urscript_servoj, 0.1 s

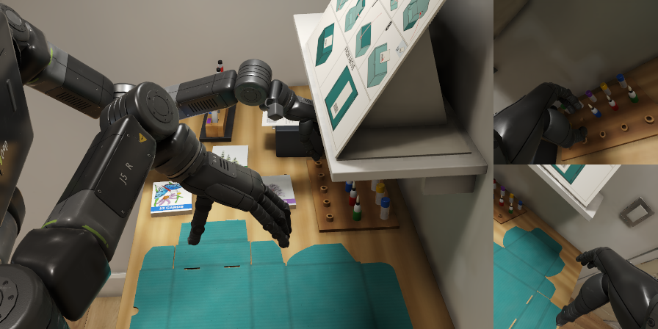R joints 89 60 -78 133 61 -87 72, 408 -200 261, 0 0 -100, 100 0 0, 96, tips 15 -12 123, 21 106 124, 4 106 125, -13 107 122, -28 104 102. L joints 36 26 -24 88 17 -63 28, 624 242 101, 23 -4 -97, -97 -7 -23, 33, tips 15 -23 124, 24 -71 125, 6 -71 126, -10 -40 66, -21 -39 59. Torso joints 314. Base. Camera 384 -882 807, 5 84 -54, 99 -9 -5
servoj([1.5612, 1.0463, -1.3625, 2.3266, 1.0593, -1.5136, 1.2604]) # right
rq_move(0) # right
set_thumb([0.015, -0.012, 0.123]) # right
set_index([0.021, 0.106, 0.124]) # right
set_middle([0.004, 0.106, 0.125]) # right
set_ring([-0.013, 0.107, 0.122]) # right
set_little([-0.028, 0.104, 0.102]) # right
servoj([0.6324, 0.4453, -0.4272, 1.5289, 0.2932, -1.1056, 0.4938]) # left
rq_move(167) # left
set_thumb([0.015, -0.023, 0.124]) # left
set_index([0.024, -0.071, 0.125]) # left
set_middle([0.006, -0.071, 0.126]) # left
set_ring([-0.010, -0.040, 0.066]) # left
set_little([-0.021, -0.039, 0.059]) # left
set_torso([0.314])
set_base([0.000, 0.000, 0.0000])

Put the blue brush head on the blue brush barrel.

servoj([0.6564, 0.3681, -0.4433, 1.4199, 0.1685, -1.0028, 0.5472]) # left
set_index([0.024, -0.070, 0.125]) # left
set_base([0.000, 0.000, 0.0001])
